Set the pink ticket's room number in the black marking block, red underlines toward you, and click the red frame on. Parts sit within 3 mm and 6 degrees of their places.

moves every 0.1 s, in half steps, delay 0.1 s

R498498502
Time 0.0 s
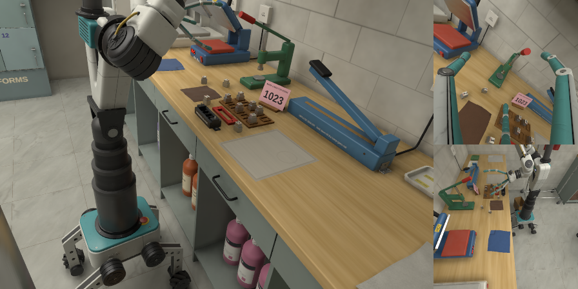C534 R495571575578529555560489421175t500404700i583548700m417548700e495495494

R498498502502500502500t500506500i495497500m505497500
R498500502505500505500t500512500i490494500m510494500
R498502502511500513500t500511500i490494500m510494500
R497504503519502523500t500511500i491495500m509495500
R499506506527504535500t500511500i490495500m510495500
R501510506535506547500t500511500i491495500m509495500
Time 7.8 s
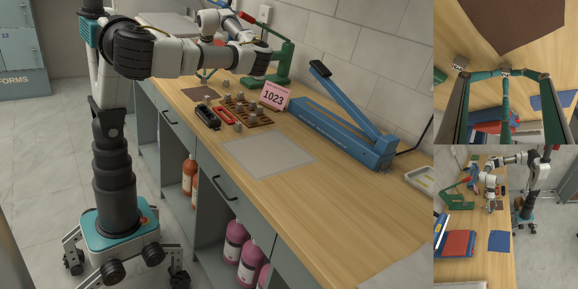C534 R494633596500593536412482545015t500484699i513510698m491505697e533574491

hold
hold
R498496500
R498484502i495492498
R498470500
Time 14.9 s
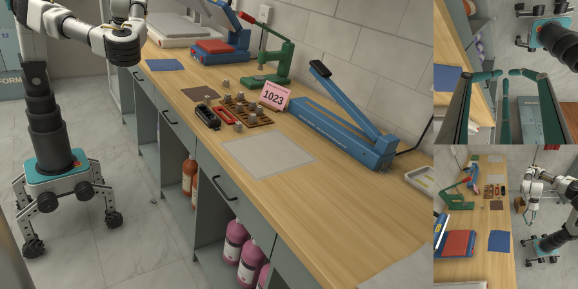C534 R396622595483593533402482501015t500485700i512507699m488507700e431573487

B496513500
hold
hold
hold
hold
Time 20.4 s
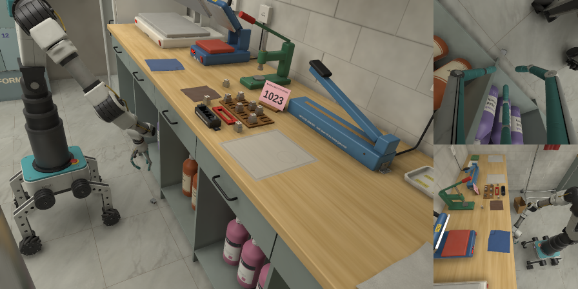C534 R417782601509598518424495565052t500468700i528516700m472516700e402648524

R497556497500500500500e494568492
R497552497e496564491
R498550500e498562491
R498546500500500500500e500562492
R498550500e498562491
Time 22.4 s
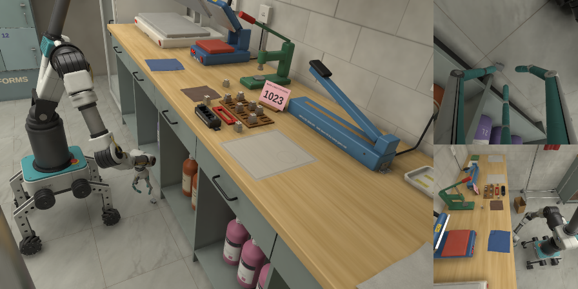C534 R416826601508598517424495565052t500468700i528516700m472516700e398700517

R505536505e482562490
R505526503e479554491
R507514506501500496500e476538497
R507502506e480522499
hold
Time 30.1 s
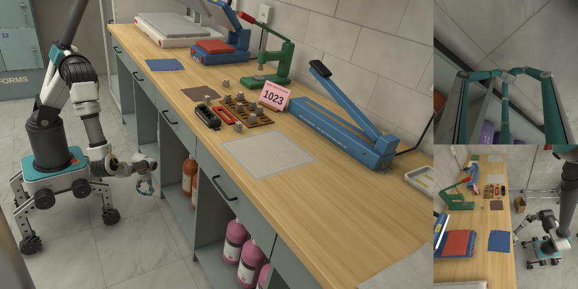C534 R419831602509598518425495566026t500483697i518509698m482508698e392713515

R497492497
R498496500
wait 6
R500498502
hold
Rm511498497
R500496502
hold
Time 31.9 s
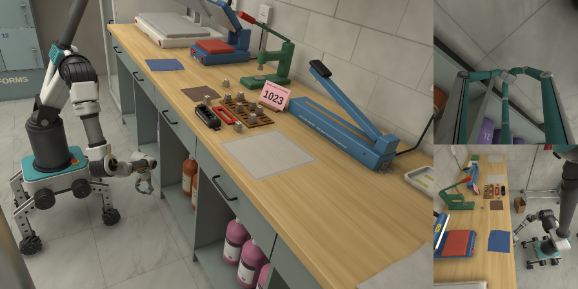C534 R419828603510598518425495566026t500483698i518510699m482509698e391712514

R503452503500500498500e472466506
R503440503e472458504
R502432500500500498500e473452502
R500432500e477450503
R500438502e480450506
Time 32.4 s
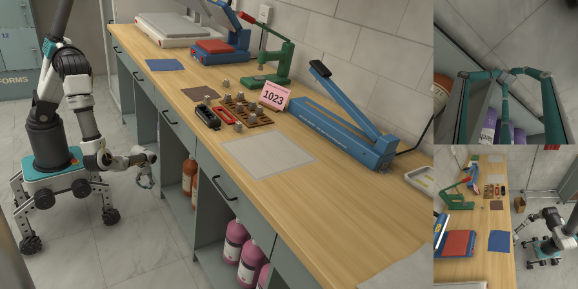C534 R420816603511598519425496566026t500483698i518510699m482509698e385703515

R500442502e484450507
R500444500i487496496e486450507
R498444500m512498497e487448505
R500444500e486448507
R498444500e486448507
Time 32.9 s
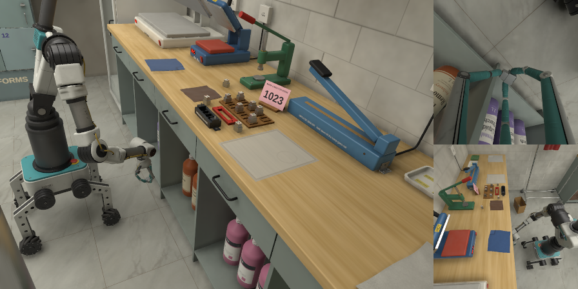C534 R421804604511598519425496566026t500483698i518510699m482509698e382692516

R498446500e488448508
R498444498e488448506
R498446500i487497496e490448506
R498448500e490448506
R496448499e490448506
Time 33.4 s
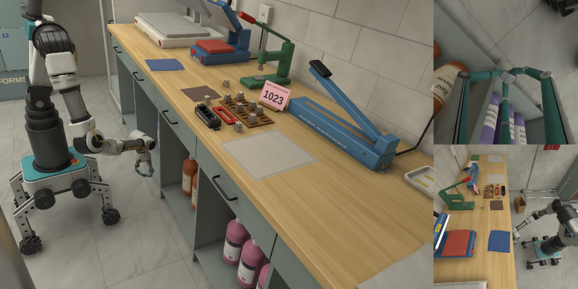C534 R421794603511598519425496566026t500483698i518510699m482509698e380683516

R496448499e490448506
R496446499e492446506
R498446500e492446506
R498444500e492446506
R497448497500500502500e492446506
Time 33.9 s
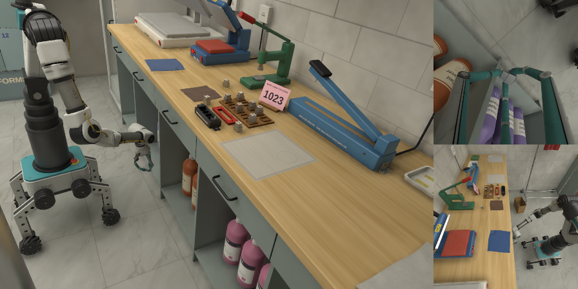C534 R420782603511598518425496566026t500483698i518510699m482509698e377670518

R496448499e492446506
R494448499e494446507
R496448499e493446505
R495448497e495446505
R497454497e494446509
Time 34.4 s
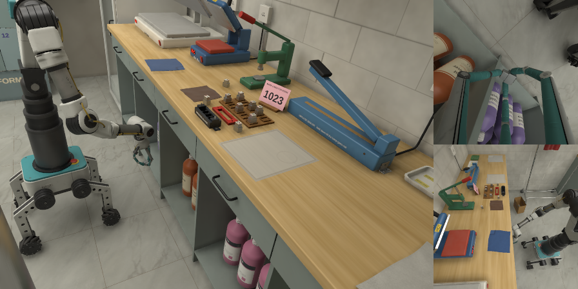C534 R419773603510598518425495566026t500483698i518510699m482509698e376661518

R496462499e495450513
R494476499498500502500e495464511
Re498482508
R496494499i486497496
Rt500502499
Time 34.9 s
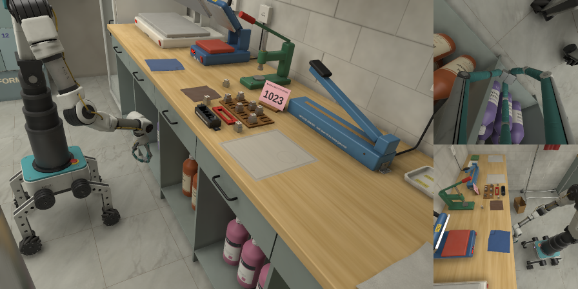C534 R419768602509598518425495566026t500483698i518510699m482509698e374652520

hold
hold
hold
R498486500500498498500
R496472499500494498500
R493448496500490498500
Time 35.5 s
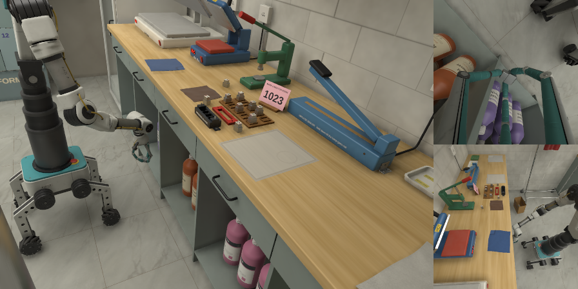C534 R419766602510598518424496565026t500483698i518510699m482509699e374652519

R491424494501486496500
R490392491501482494500
R488366491501476494500
R484342490500472492500i487496496
R482328490498468491500
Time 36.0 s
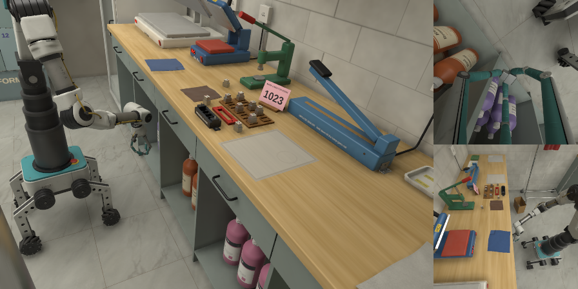C534 R417750601511598519418498557026t500483698i518510699m482509699e376649509

R480320489498464491500
R482316488498460489500
R484316488498458489500
R484316490497456487500
R484316490495454487500
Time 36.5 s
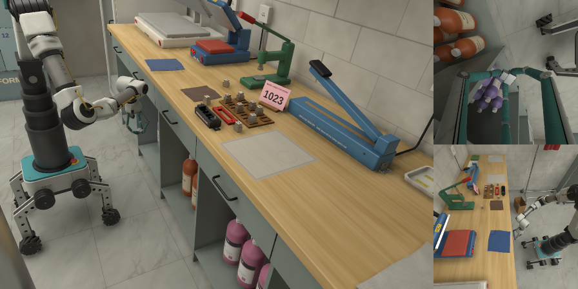C534 R414713599513597522406505534026t500483698i518510699m482509699e385639496

R486316491495452487500i486496495
R490316490495450487500
R492318492493450486500
R495316493493450486500i487496496
R497316495492450488500e599406525
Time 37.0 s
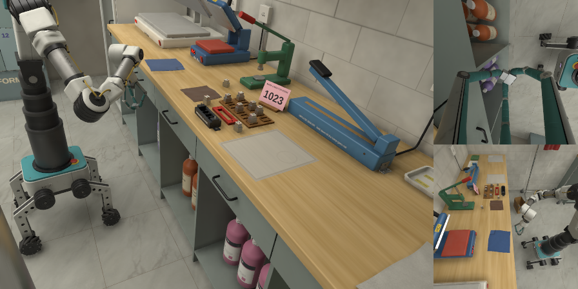C534 R412675597515596523401516500026t500483698i518510698m482509699e399627493

R503318495491450488500e609380525
R509320496491450488500e602374529
R518326500491452488500e584386536
R528334502492454490500
R546348506492456490500
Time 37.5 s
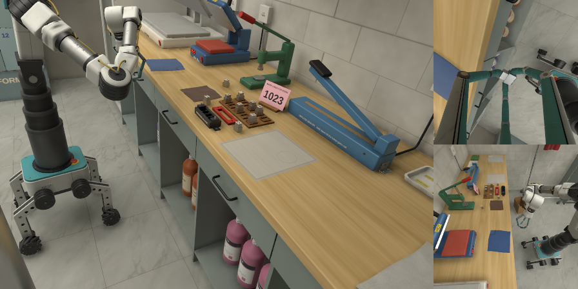C534 R413637596516596523410524464026t500483698i518510698m482509699e420605501

R563364510492458490500
R585390513495460487500t500501500
R603418515499464485500
R613450515506468481500
R616474514514472476500
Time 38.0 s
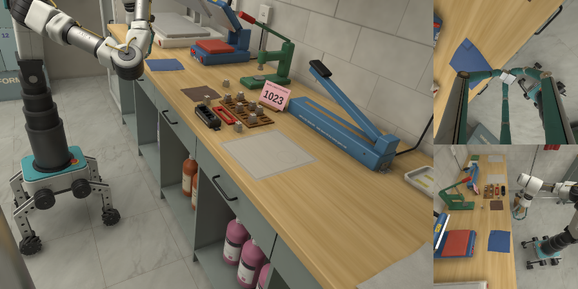C534 R428611598517596524427528437026t500482698i518510698m482509699e429590508

R612494511521476470500
R606508510528480465500
R599520508535486463500
R590528508539492462500
R581534506541496464500
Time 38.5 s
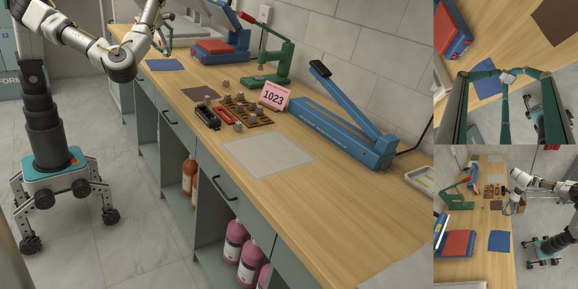C534 R453609601529586542447551432026t500482698i518510698m482509699e424590495

R570540508543498465500
R560546507545500465500
R552550506545500465500
R538554505544500467500
R528556504542500469500
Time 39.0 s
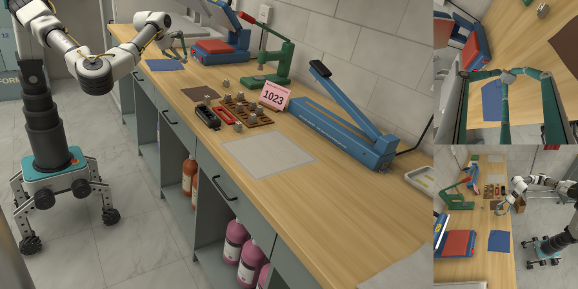C534 R470617604547560565464580452026t500482698i518510698m482509699e409593475

R516556504539500472500
R509550504534500475500
R503544503527500480500
R502536502520500484500
R498530502
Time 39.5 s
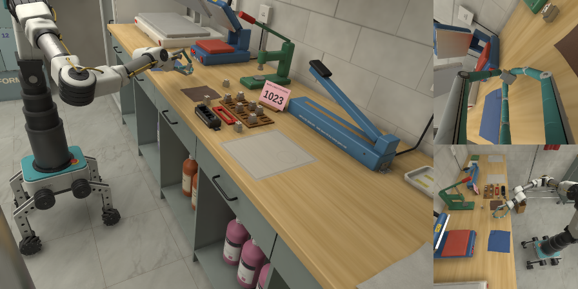C534 R475627606556529577483596477026t500482698i518510698m482509699e397602468

R498522502
R498514502502500498500
R496508501i487497496
R496502501
hold
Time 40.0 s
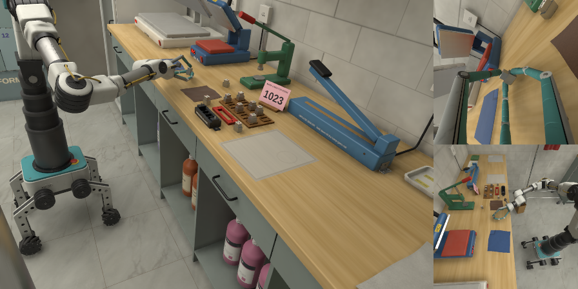C534 R476631606557524579486597481026t500482698i518510698m482509699e395605469

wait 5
R494496501
hold
hold
Rm512497497
hold
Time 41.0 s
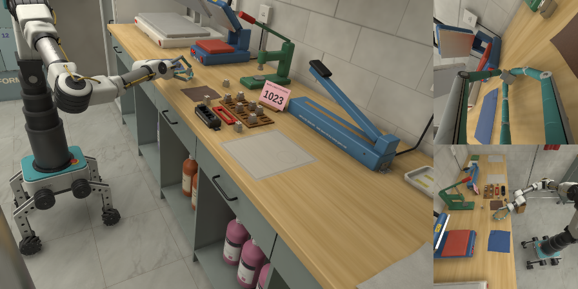C534 R475631606557524579485597481026t500482698i518510698m482509699e395606469

hold
R497498503
R497502503
R498508502
R496510501
R496512499
R496510501
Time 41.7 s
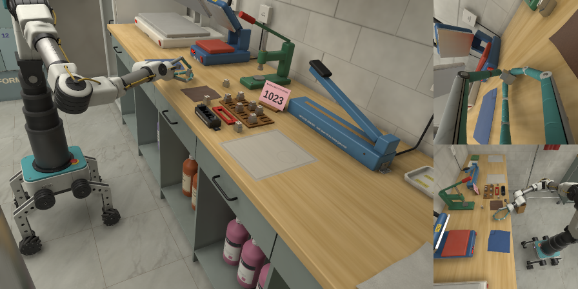C534 R475633606557524579485597481026t500482698i518510698m482509699e395606469

R498508502m513497497
R498506502
R498506502
R496504501
R496504501
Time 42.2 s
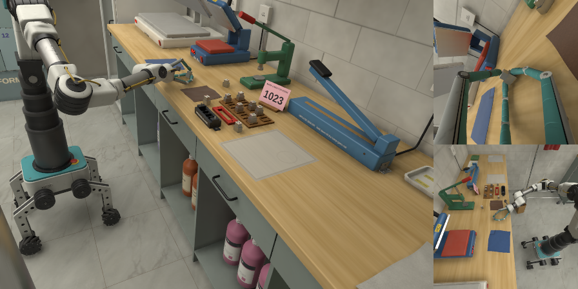C534 R475635606557524579485597481026t500482698i518510698m482509699e394608469

R496502501
R498502502
R498502502
R496504501
R496506501
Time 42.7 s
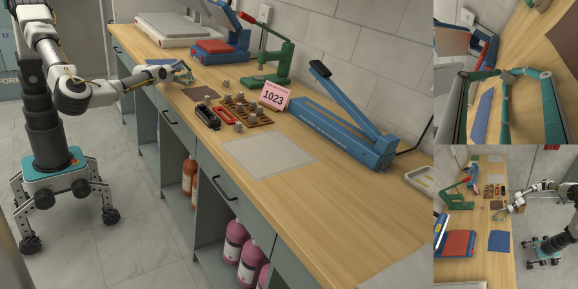C534 R475636606557524579486597481026t500482698i518509698m482508699e394608469

R498496502m513499496
R498496502
hold
hold
Rt500503499
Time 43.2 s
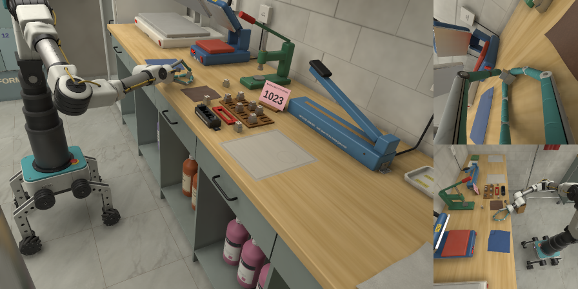C534 R475636606557524579485597481026t500482698i518509698m482508698e394608470

hold
Ri489497497m511499497
Rt500501500i495499499m505500499
R496496501t500499500i501500500m499500500
R496494501t500499500i501501500
Rt500498500i501501500m499501500
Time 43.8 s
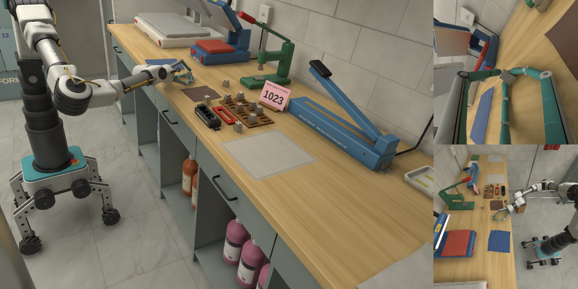C534 R475636606557524579485597481028t500481698i520509698m480508699e394608469

R498492502t500497500i501501500m498502500
R498492500t500496500i503502500m497502500
R495490497t500489501i508506501m492506501
R492490492t500488501i509506501m491507501
R483486484t500491501
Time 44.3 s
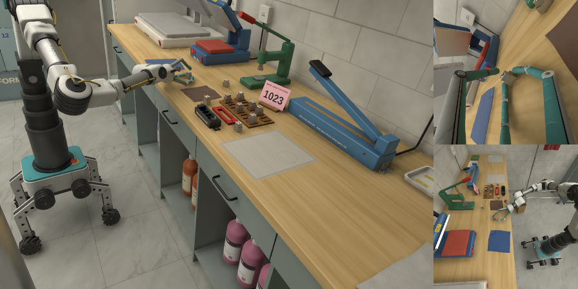C534 R475635606557524579485597481040t500474698i524513699m476512699e394608469

R479482477i503502500m497503500
R471476467
R466472459t500499500
R458460460498500502500
R448446466491500502500
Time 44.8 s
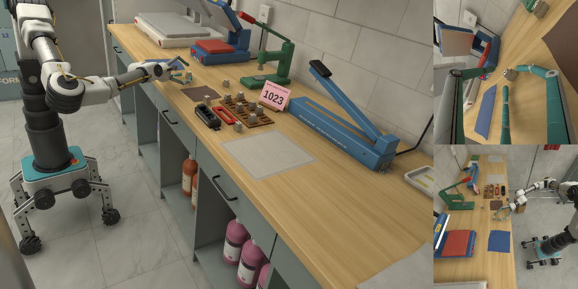C534 R471631599557524579485597481057t500465699i530517699m469517700e389601462

R438434476482496506500e497408458
R428430484471494510500e518376465
R420432490460490515500e536356477
R414436499452486520500
R409442504448482521500
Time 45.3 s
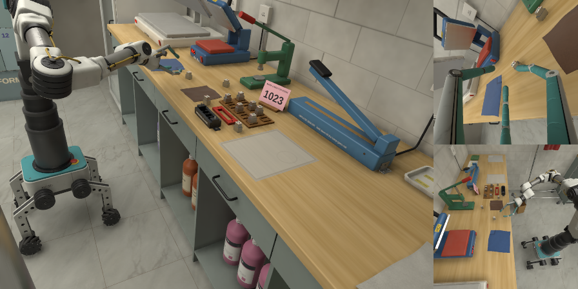C534 R459620594553538575481592467057t500465699i530517699m469517700e390585456

R406448507446480523500
R406454507447478525500
R408456506447478527500
R414462507449476527500e551360565
R422466511451476528500
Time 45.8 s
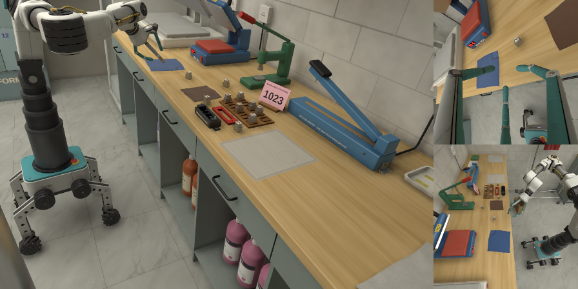C534 R439612593534572560474569432057t500465699i530517699m469517700e402554462

R432474511455476527500
R442478511461478526500
R453484510470482522500
R465488509480486518500
R478494505
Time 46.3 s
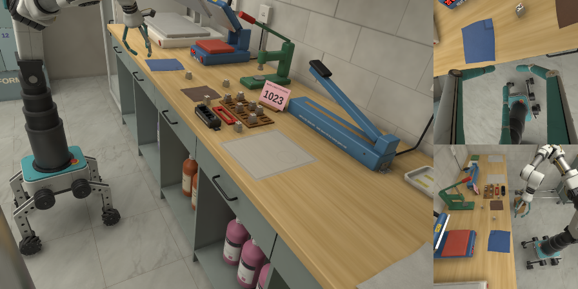C534 R423608594510593536477537410057t500465699i530517699m469517700e411526481

R489496502495496505500
hold
hold
hold
hold
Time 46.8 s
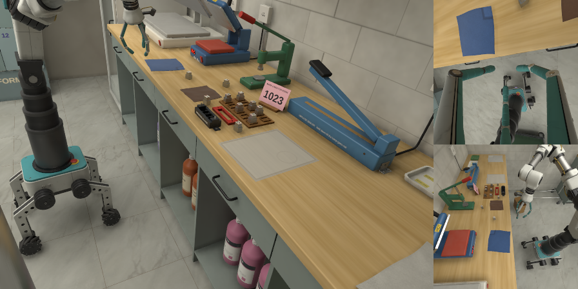C534 R421608594505594533479533408057t500465699i530517699m469517700e412525482

R496498501
R498500502
R498500500
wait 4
B500499500
B501495500
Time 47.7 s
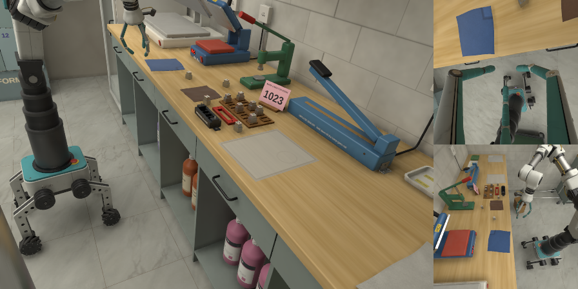C534 R421608593505594533479533408057t500465699i530517699m469517700e412525482

B504489500
B506481500
B508473500
B510466500
B512460500
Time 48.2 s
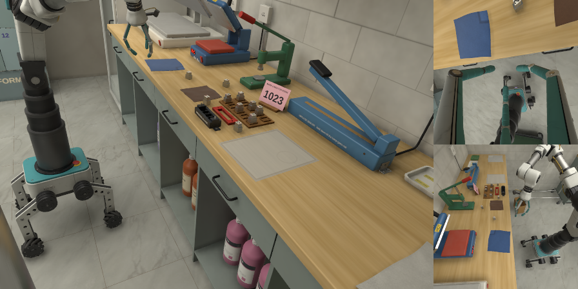C534 R427608589506594533479533408057t500465699i530517699m469517700e417526476

B514454500
R498498500 B515449500
B517444500
B518440500
B519436500
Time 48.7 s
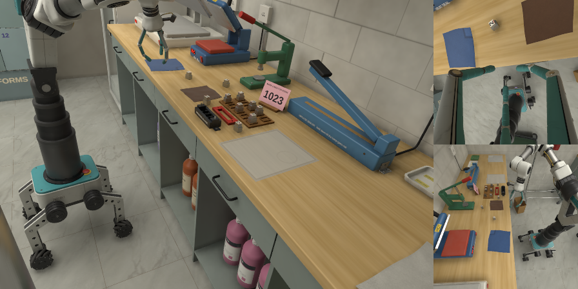C534 R446608572505594533479533408057t500465699i530517699m469517700e437526459

B520434500
B520431500
B521430500
B521430500
B521431499
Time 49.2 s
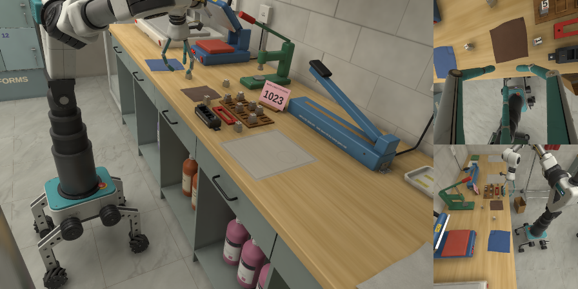C534 R477608545505594533479533408057t500465699i530517699m469517700e471526431

B520432500
B520433500
B519436500
B518440500
B517444500
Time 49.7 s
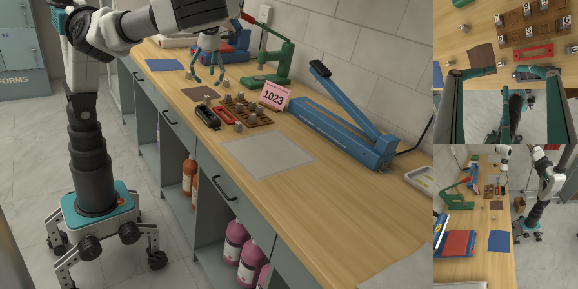C534 R505608521505594533479533408057t500465699i530517699m469517700e498525408

B515449500
B513455500
B512461500
B510467500
B508474500
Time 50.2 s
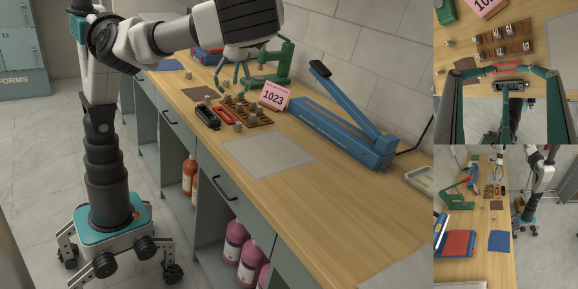C534 R523608505505594533479534408057t500465699i530517699m469517700e514525395

B506481500
B504488500
hold
hold
hold
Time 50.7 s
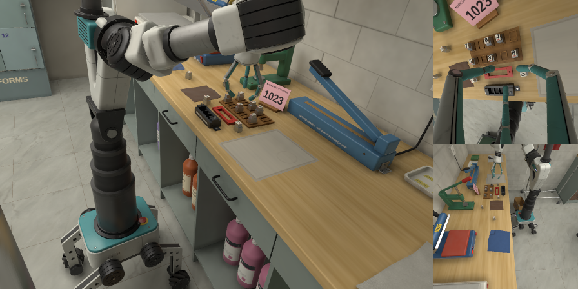C534 R530608499505594533479533408057t500465699i530517699m469517700e521524390

hold
hold
hold
hold
hold
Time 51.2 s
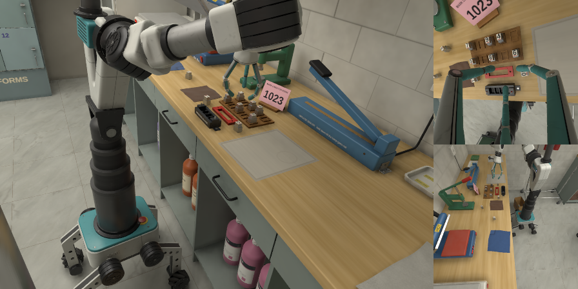C534 R530608500505594533479533408057t500465699i530517699m469517700e521525389

hold
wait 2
R498498500
R501496494500502500500
R507496489500504500500
R513494480498506500500
